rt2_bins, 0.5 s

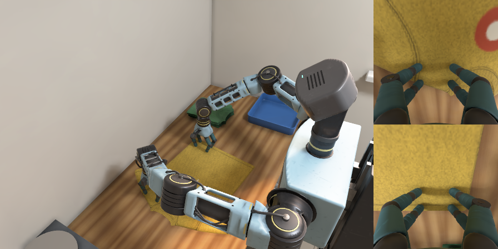R 543 -257 20, 0 1 -100, 99 -13 0, 49, tips 19 -33 131, 19 32 131, -19 32 131, -19 -32 131. L 588 92 20, 0 0 -100, -99 13 0, 50, tips 19 33 131, 19 -33 131, -19 -33 131, -19 33 131. Base. Camera 57 647 987, 42 -65 -63, -86 -51 -4

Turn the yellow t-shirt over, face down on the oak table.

0 128 128 124 128 128 128 142 128 128 128 128 128 128 128 128 128 128 128 128 128 128 124 128 128 128 142 128 128 128 128 128 128 128 128 128 128 128 128 128 128 128
